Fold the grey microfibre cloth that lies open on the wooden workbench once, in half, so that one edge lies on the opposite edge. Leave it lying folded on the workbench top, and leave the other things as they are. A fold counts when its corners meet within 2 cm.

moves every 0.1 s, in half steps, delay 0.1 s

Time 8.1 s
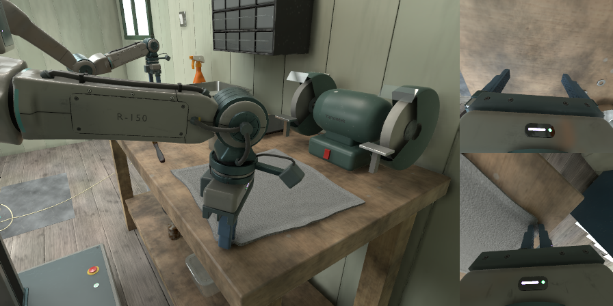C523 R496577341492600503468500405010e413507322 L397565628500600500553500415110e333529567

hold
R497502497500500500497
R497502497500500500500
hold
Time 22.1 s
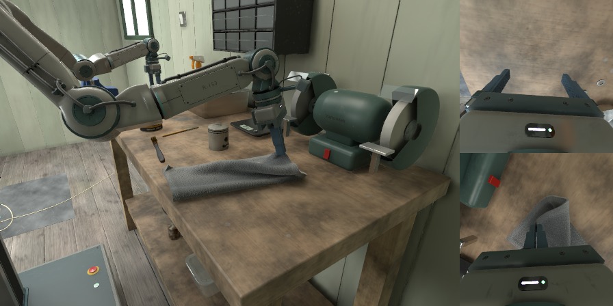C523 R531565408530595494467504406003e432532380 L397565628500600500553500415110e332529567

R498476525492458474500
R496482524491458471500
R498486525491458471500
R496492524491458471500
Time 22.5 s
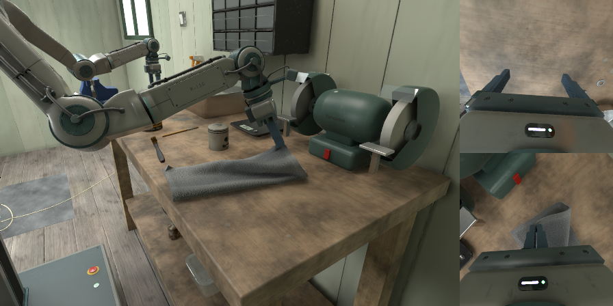C523 R530562412546589499494503400003e426537376 L397565628500600500553500415110e332529567

R497496527493458472500
R497502527493456472500
R496508528492458474500
R496520535493464476500
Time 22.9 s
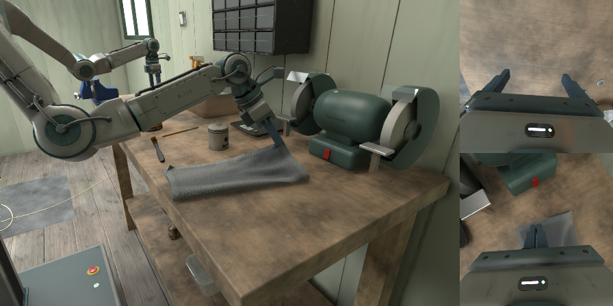C523 R530562416558581508517497401003e420540372 L397565628500600500553500415110e332529567

R495534543496472482500
R495544545498482489500
R495546543
R496532528499496497500
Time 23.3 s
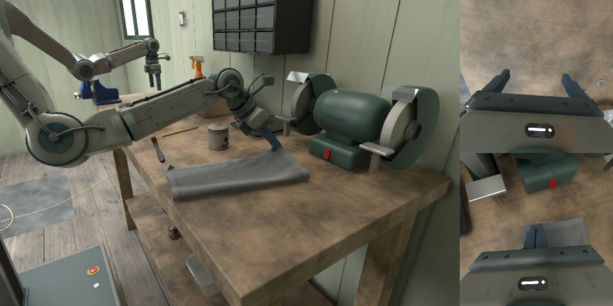C523 R530568423563577514529494404003e416544375 L397565628500600500553500415110e332529567

R497518516
hold
hold
hold
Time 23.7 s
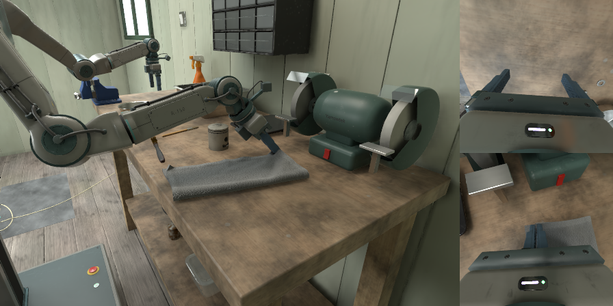C523 R530571425563576514529493405003e415545377 L397565628500600500553500415110e332529567

R495498507
R493498514500500500521
R492496516
hold
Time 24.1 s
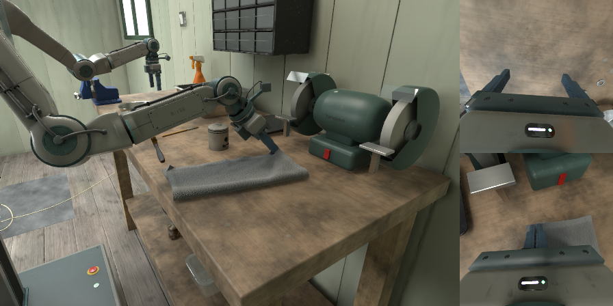C523 R529571427563577514529493405003e415546378 L397565628500600500553500415110e332529567

hold
hold
hold
R498498499
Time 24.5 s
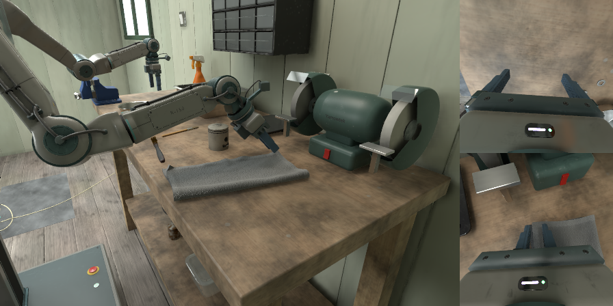C523 R529571427563577514529493405024e415546379 L397565628500600500553500415110e332529567

R498504506504500501500
R498508512508500503500
R500514519509500503500
R500514523512500502500
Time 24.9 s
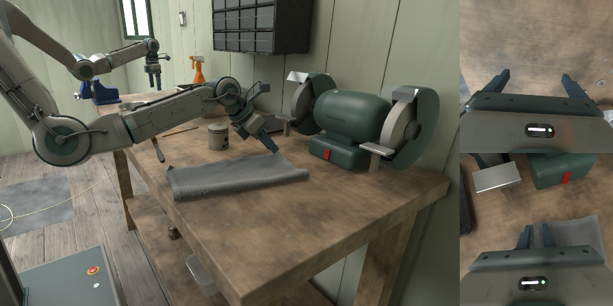C523 R529572429562577516529496404024e415546379 L397565628500600500553500415110e332529567

R503512527
R505504529
R506500532
R506498530
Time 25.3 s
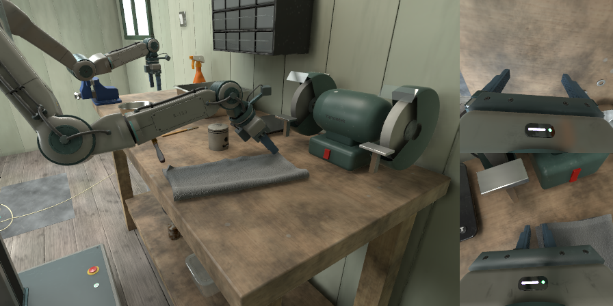C523 R530574433562576519529500404024e415546383 L397565628500600500553500415110e332529567

R503504520
R502508511
R499510502
R498508499
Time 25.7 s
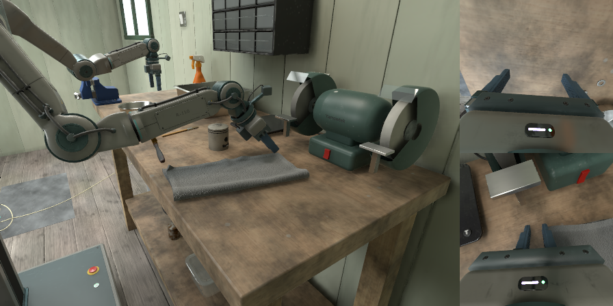C523 R531575436562576519529500404024e416546386 L397565628500600500553500415110e332529567

hold
hold
hold
R484478492499498502500
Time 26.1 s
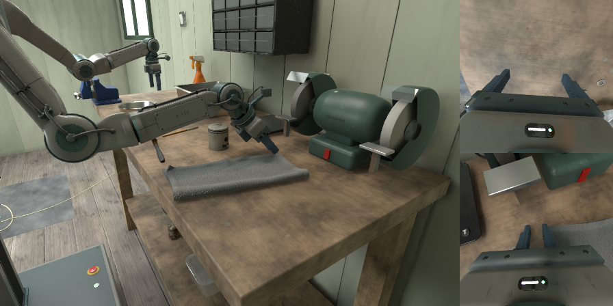C523 R530575436562576519529500404024e416547386 L397565628500600500553500415110e332529567

R467456486499496504500
R443440476495486509500
R425434467488474515495
R403442457484466520500
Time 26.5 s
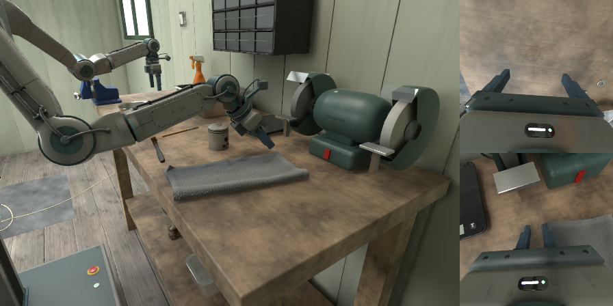C523 R524569433558579520535499406024e414546380 L397565628500600500553500415110e332529567

R391450449481460523500
R378464444481458525495
R371472439479458524500
R363482437481458525496
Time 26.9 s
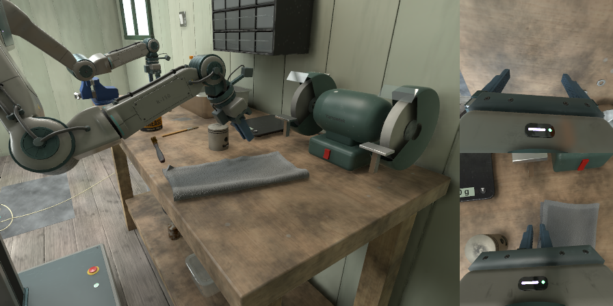C523 R506562425543587522554495416014e412543363 L397565628500600500553500415110e332529567

R360490434481458525500
R360498434481458525500
R362506434481458525500
R368512436481458525500
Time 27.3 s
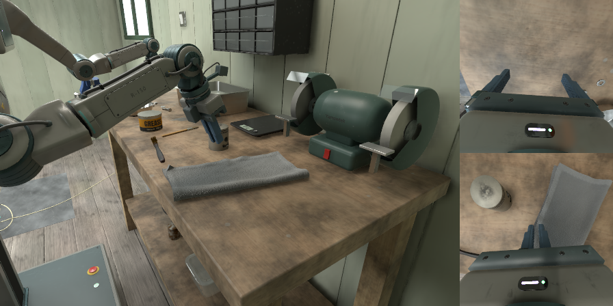C523 R485561415527594520572494431010e407535344 L397564628500600500553500415110e332529567

R375518441481458525500
R387522447481458525503
R403526455481460523503
R433520468485472518503
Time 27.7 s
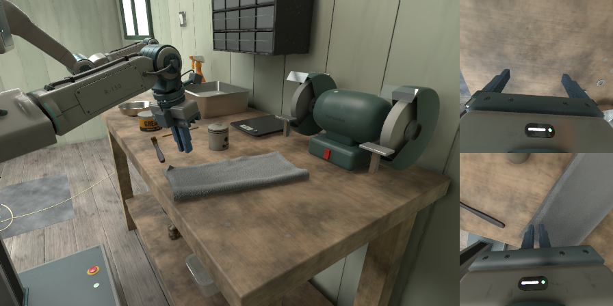C523 R467565406511598514586498449011e402528332 L397564627500600500553500415110e333529567

R462510480492484510497
R484502492496494505496
hold
hold
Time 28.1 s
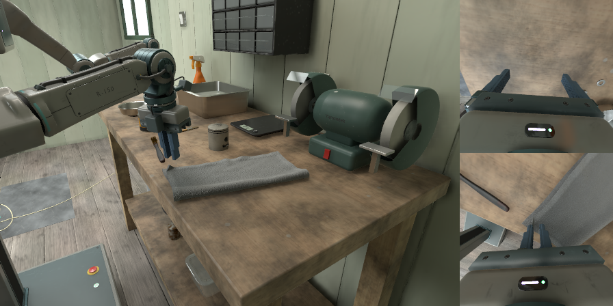C523 R462566404505599511589500455006e401527330 L397565628500600500553500415110e333529567

hold
hold
hold
R503508497
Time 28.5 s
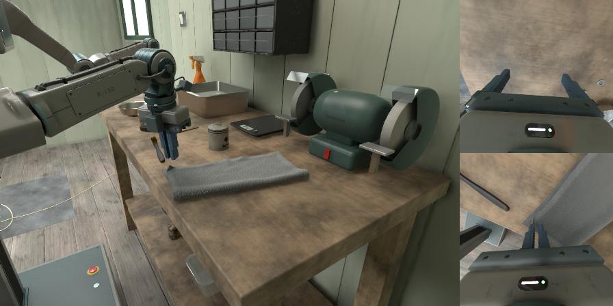C523 R462566404505599511589500455007e401527330 L397565627500600500553500415110e333529567

R508518494
R513528494500500500503
R513532494500500500503
R508534496500500500503
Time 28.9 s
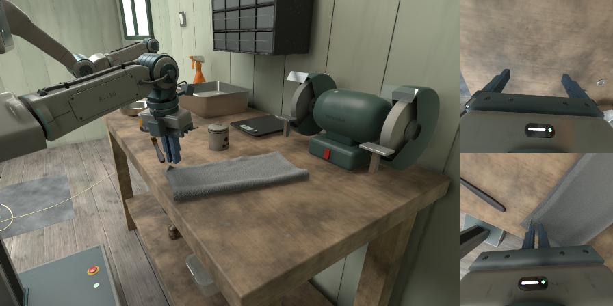C523 R464570403505599511589500455007e400529332 L397565628500600500553500415110e333529567

R499532502500500500503
R487522506
R479510512
R474502514
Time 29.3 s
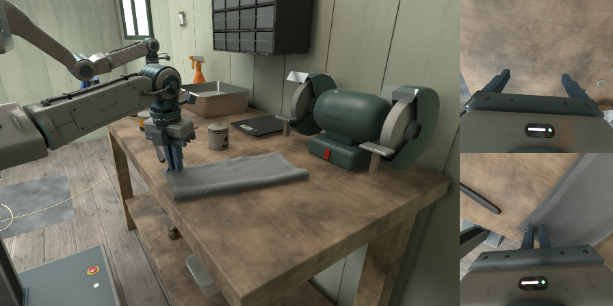C523 R464575404505599511589501455010e398533334 L397565628500600500553500415110e333529567

R471498515
R469498515500500500497
R472498513
R480504510
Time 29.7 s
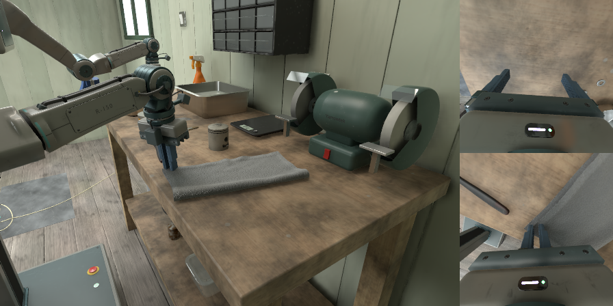C523 R459575407505599511589500455010e395535335 L397565628500600500553500415110e333529567

R487508506
R495510502
R497508501
R498504499
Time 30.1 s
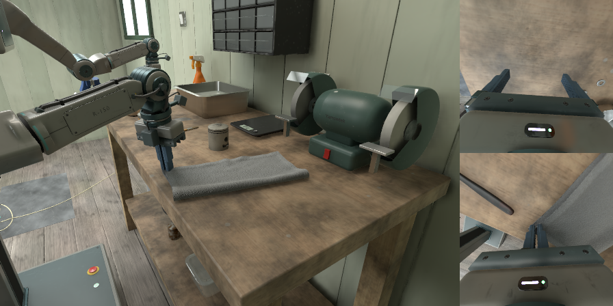C523 R458576407505599511589501455004e394537336 L397565628500600500553500415110e333529567

hold
hold
R496474499499500496500
R497448497498500493540
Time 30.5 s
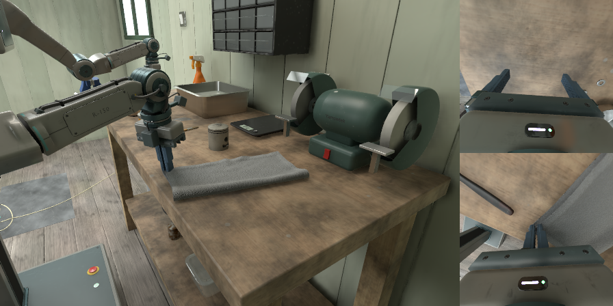C523 R458576407505599511589500455004e394536336 L397565628500600500553500415110e333529567

R493422495495502479540
R491414495490504467540
R486416497488506457540
R486422497487506453540
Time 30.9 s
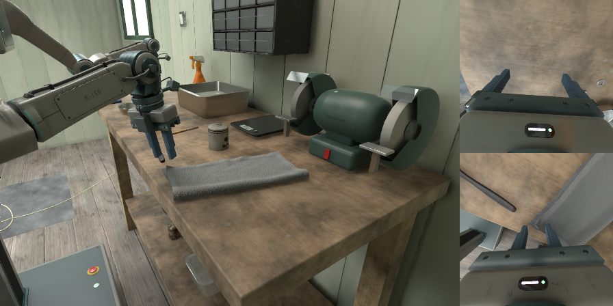C523 R457564407520598506588485454044e395531331 L397565627500600500553500415110e333529567

R484432498487506453540
R484440498488506451540
R482448498488506451540
R480454495487506453540
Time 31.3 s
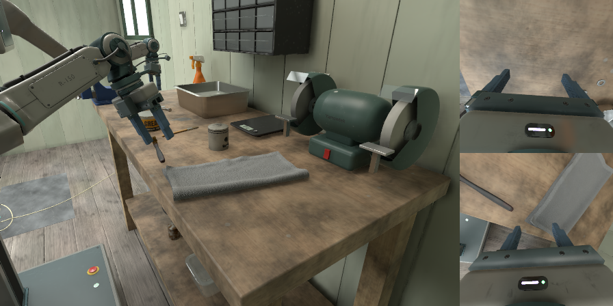C523 R455554407545589499579460454084e389536333 L397565628500600500553500415110e333529567

R484466497489506466526
hold
R494490498496502492500
R499496497
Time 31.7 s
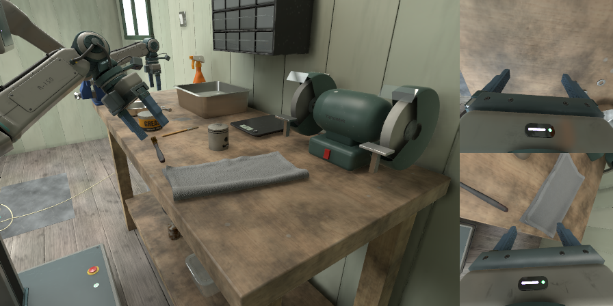C523 R453550407557582494571447454103e380543339 L397565628500600500553500415110e333529567

hold
hold
hold
hold
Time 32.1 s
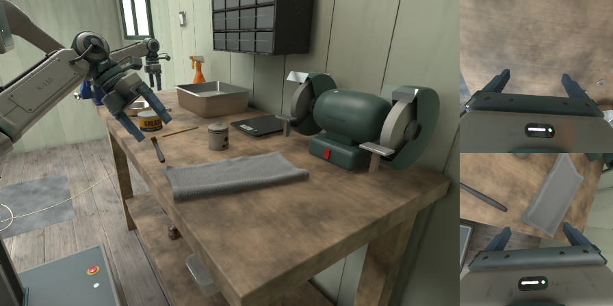C523 R453550406557582494571447454110e380543339 L397565628500600500553500415110e333529567

hold
hold
R511516500504498514460
R522534499507498528460
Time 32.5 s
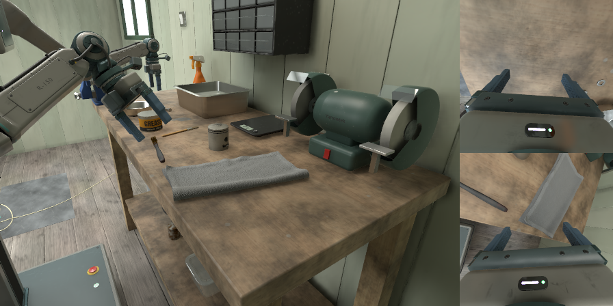C523 R453551407556582494572448454110e381543338 L397565628500600500553500415110e333529567

R529550497509498539460
R527556495511498546500
R523556495513496547460
R516554497513496547462
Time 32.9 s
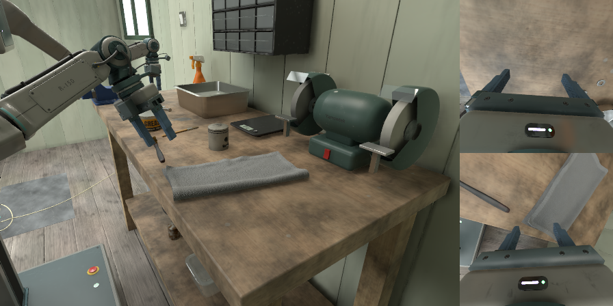C523 R458559406536593499582468453062e391536334 L397565628500600500553500415110e333529567

R510552497511496546500
R505550498511496546500
R503548499509498539500
R502546501508498531500
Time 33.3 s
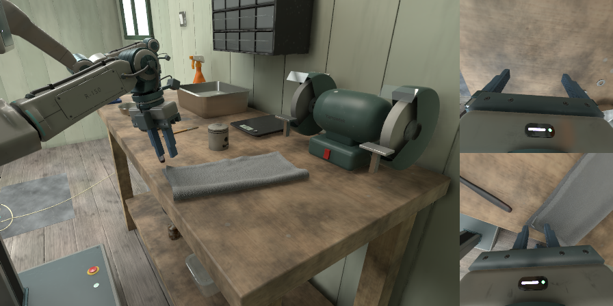C523 R459568406512599506588492454032e397534335 L397565628500600500553500415110e333529567

R500532500
hold
R498504499
hold
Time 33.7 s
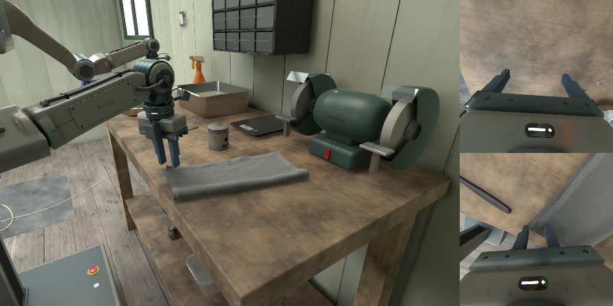C523 R460572406504600508589500454032e397535336 L397565628500600500553500415110e333529567

R498498499500500500500
hold
R498498499
R498506499
